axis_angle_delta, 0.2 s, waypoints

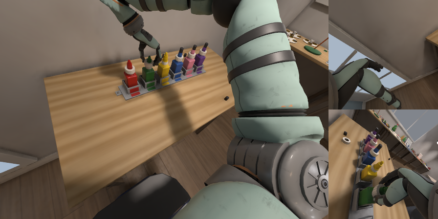R 566 -256 125, 0 -1 -100, -62 -78 0, 28, tips 12 18 104, 19 57 105, 4 59 105. L 441 389 284, 0 0 -100, -95 -30 0, 81, tips 13 10 103, 18 -89 104, 3 -90 105. Base. Camera 218 -45 404, 38 -41 -83, -53 -83 17

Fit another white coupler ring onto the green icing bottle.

right position: -0.2 -0.1 -0.1; rotation: 0.00 0.00 -1.00 25.5; gripper: 1.3; thumb: 0.1 1.9 -0.5; index: -0.1 -1.0 -0.3; middle: 0.0 -0.7 -0.2
left position: 0.0 0.0 0.0
base: 0.0 0.0 0.0
